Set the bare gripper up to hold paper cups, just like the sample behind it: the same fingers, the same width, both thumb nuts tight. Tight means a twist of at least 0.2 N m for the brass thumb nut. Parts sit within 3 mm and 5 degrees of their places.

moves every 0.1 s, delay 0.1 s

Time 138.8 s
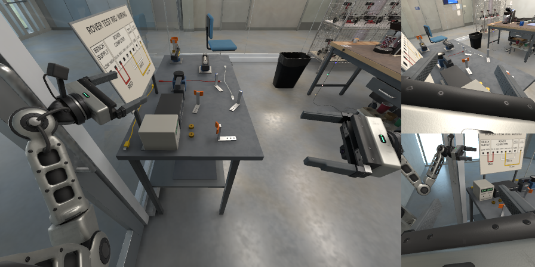C545 R555560309405507531529480594110e613577224 L451554354556507583577532445110e439602262 E509545

hold
B500500497
B500500491
B500500481
B500500471
L501500500 B500500462
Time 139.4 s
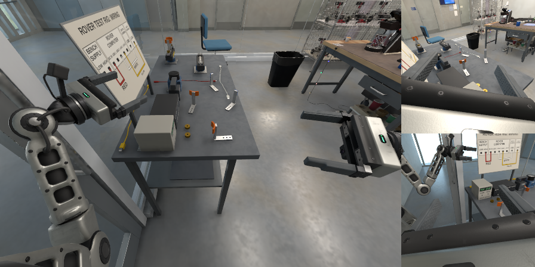C545 R555560309405507531529480594110e613577225 L451554354556507583577532445110e439602262 E509545

R501500500 B500500454
L501500500 B500500447
B500500440
R500500499 B500500434
B500500429
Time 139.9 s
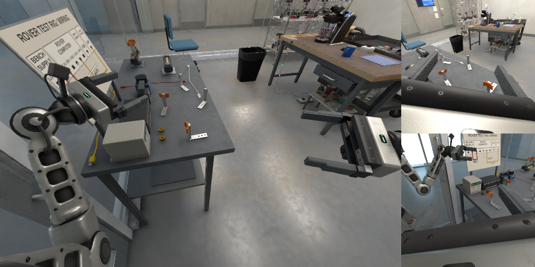C545 R556560309405507531529480594110e613577227 L451554354556507583577532445110e438602261 E509545

L501500500 B500500425
B500500422
B500500420
R500500500 B500500420
B500500421
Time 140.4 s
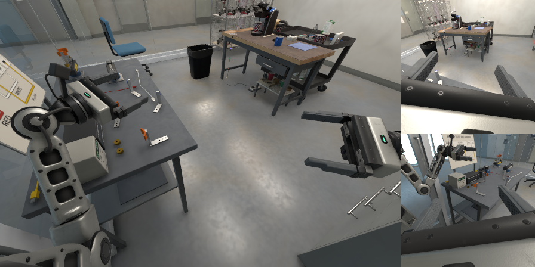C545 R556560309405507531529480594110e613577227 L451554354556507583577532445110e438602261 E509545

B500500423
R500500500 B500500426
B500500430
B500500435
L499500500 B500500441
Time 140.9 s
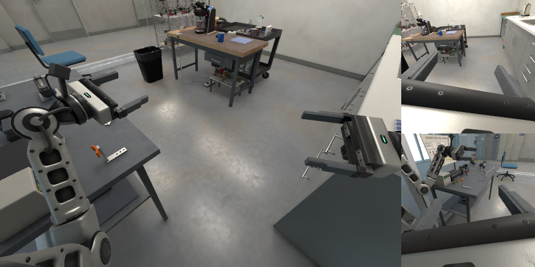C545 R556560309405507531529480594110e613577226 L451554354556507583577532445110e439602261 E509545

B500500448
B500500456
R499500500 B500500465
L499500500 B500500474
R499500501 B500500483
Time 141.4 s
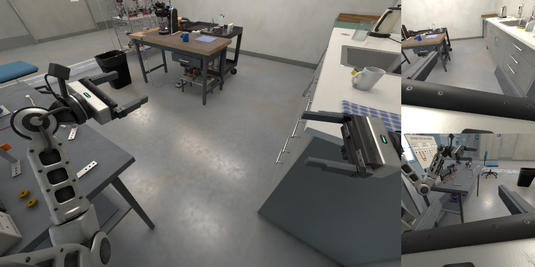C545 R555560309405507531529480594110e613577224 L451554354556507583577532445110e439602262 E509545

R499500501 L498500499 B500500492
hold
hold
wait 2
E505499
E525496
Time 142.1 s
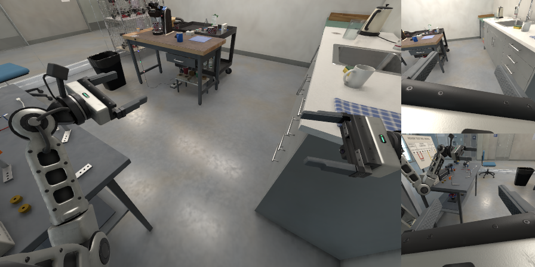C545 R555560309405507531529480594110e613577224 L451554354556507583577532445110e439602262 E509545

E557491
E590485
E613481
E620480
E610482
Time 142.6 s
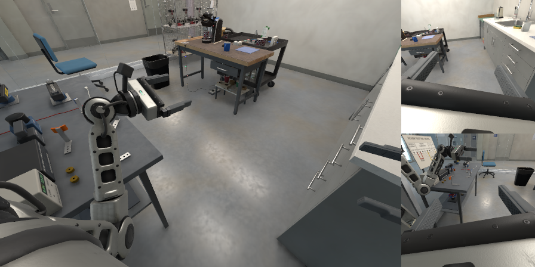C542 R577561287420507560557480579110e604578187 L493555362579507560556532423110e452603279 E527542

E584487
E549492
hold
hold
hold
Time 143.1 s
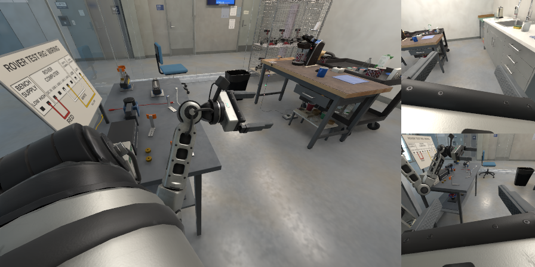C538 R593562249452507587585480549110e577580147 L547556353597507522519532407110e476605294 E551538

hold
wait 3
L500498500500500499500
L500495500501500498500
L500491499503501496500e495500502
L500487498504501493500e490500502
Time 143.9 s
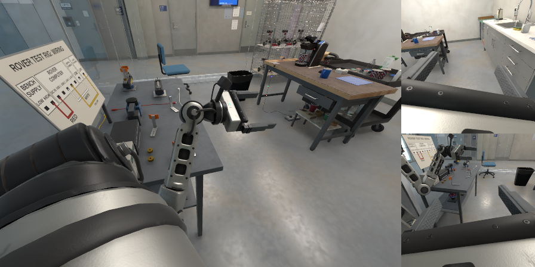C538 R593562248452507588585480548110e576580147 L548555352598504522519532407110e477605294 E552538

L499484498505501491500e489501502
L498479498505501490500e489500503
L496476497505500488500e487500504
L494473497505500486500e485500503
L492471497505500484500e484499504
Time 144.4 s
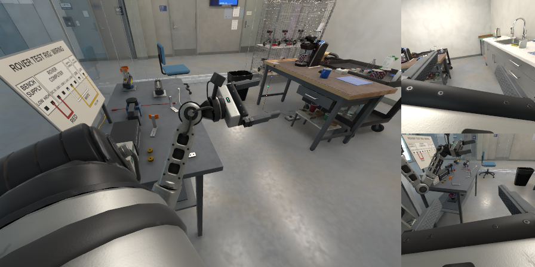C538 R593562248452507588585480548110e576579147 L547544351597484520525536410110e471605296 E552538

L489469498504500483500e482498504
L486469499502499482500e480498505
L483470502501498481500e479497505
L481472505498497480500e478496505
L478476509495495481500e478495505
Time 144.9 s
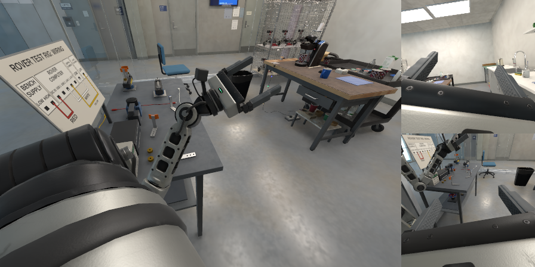C538 R593562248452507588585480548110e576580147 L539527351585452521538530412110e461604299 E552538

L476480514493494482500e478494506
L476486520490493483500e478493507
L476494525487491485500e478492506
L476502529483490488500e478491506
L478511532480489491500e478489507
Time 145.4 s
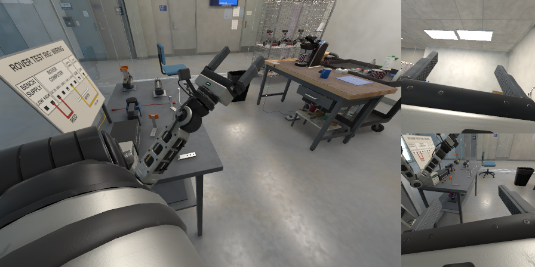C538 R593562248452507588585480548110e576580147 L526520361563435542555499416110e448600303 E552538

L480521534479488494500
L481530535477487497500
L483540533475486501500
L484548528474486504500
L484553523474487508500
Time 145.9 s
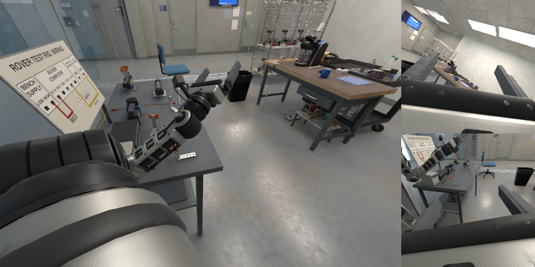C538 R593562248452507588585480548110e576580146 L516536380545459579572464440110e435593307 E552538

L483556518474488511500
L483558511475488513500
L482558504476489515500e489488506
L480555498477490516500e488486507
L479551494478491516500e489486508
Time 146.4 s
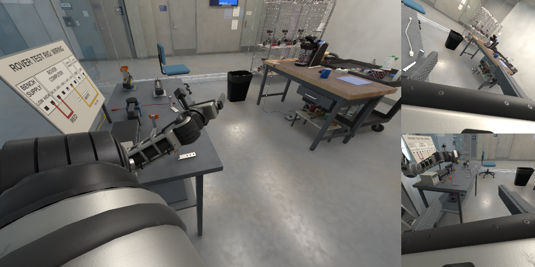C538 R593562248452507588585480548110e576580147 L507567386529509595590464476110e427586310 E552538

L479547491480493516500e491488507
L479541488482494516500e493489506
L480534487484495515500e494490505
L481527487487496513500e497492504
L484522489489496511500e496494504
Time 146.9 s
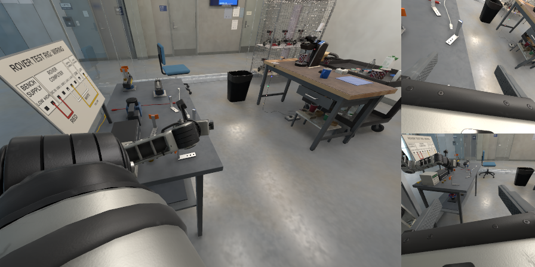C538 R593562248452507588585480548110e576580147 L496590380509547588599488496110e422579313 E552538

L487516491491497508500e498494504
L491511493494498506500
L495506496497499504500
L498502498
L500500500499500500500
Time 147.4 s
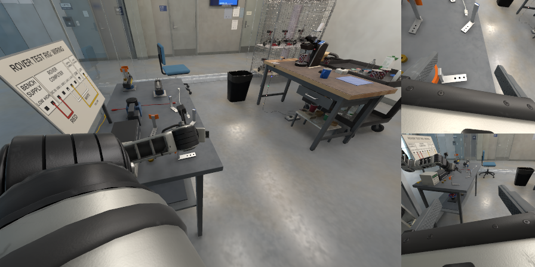C538 R593562248452507588585480548110e576580147 L490596376500557582600500500110e421577315 E552538

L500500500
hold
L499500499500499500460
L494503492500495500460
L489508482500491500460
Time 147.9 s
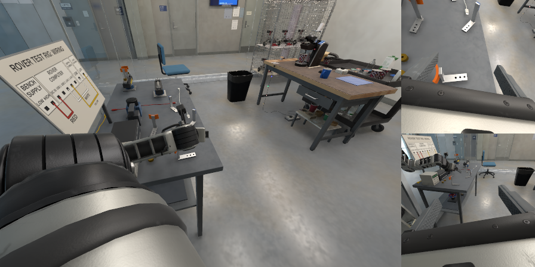C538 R593562248452507588585480548110e576580147 L490596376498558582600500502092e421577315 E552538

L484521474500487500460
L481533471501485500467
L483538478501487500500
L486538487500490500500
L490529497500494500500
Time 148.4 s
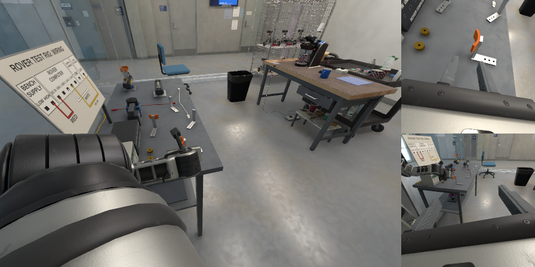C538 R593562248452507588585480548110e576580147 L481611364480557580597500525036e422584306 E552538

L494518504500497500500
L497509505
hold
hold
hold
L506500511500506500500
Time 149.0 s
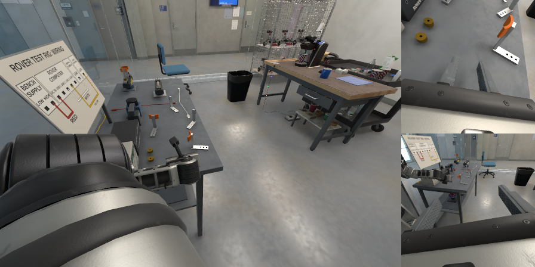C538 R593562248452507588585480548110e576580147 L479618364476557579596500529036e422586303 E552538

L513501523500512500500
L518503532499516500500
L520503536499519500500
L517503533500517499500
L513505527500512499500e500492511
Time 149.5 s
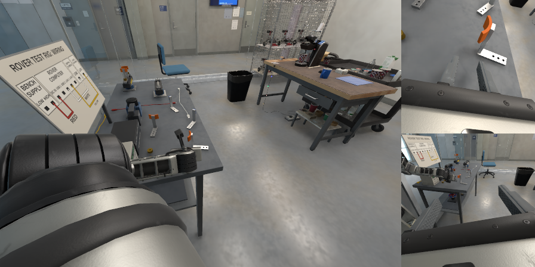C538 R593562248452507588585480548110e576580147 L486619377494557582600500507036e421580310 E552538

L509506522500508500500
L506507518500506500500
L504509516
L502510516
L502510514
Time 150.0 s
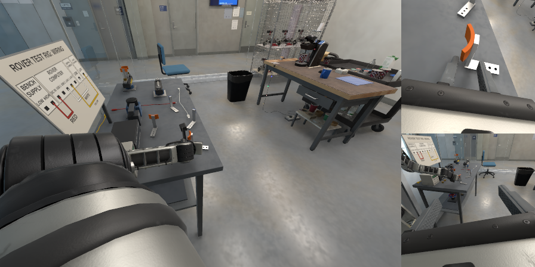C538 R593562248452507588585480548110e576580147 L491623389507557582600500492036e422577315 E552538

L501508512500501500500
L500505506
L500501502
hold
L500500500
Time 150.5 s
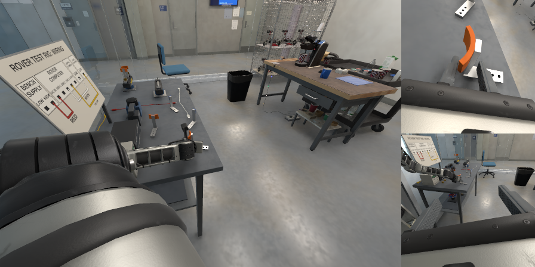C538 R593562248452507588585480548110e576580147 L491626394507557582600500491036e425578317 E552538

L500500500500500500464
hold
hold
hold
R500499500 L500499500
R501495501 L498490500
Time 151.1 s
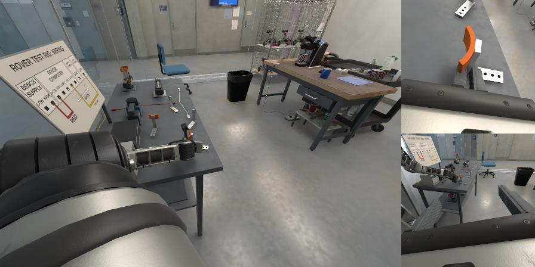C538 R593562248452507588585480548110e576580147 L491626394507557582600500491007e425578317 E552538

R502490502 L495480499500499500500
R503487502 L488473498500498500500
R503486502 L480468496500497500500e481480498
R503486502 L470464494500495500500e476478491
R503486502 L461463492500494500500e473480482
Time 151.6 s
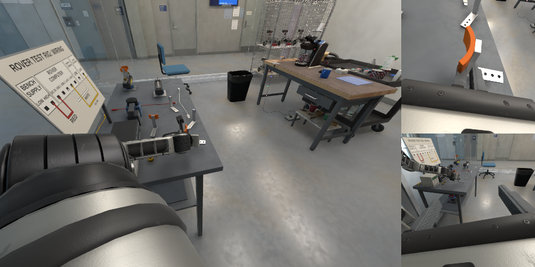C538 R594557249452507588585480548110e579578147 L486615393505558582600500494007e419571318 E552538

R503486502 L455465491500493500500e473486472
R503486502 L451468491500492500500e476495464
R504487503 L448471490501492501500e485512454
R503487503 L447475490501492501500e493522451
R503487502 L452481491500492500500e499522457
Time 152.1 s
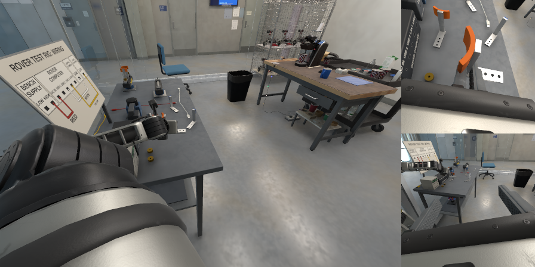C538 R596549251452507588585480548110e584575149 L462597388495558582600500506007e406567301 E552538

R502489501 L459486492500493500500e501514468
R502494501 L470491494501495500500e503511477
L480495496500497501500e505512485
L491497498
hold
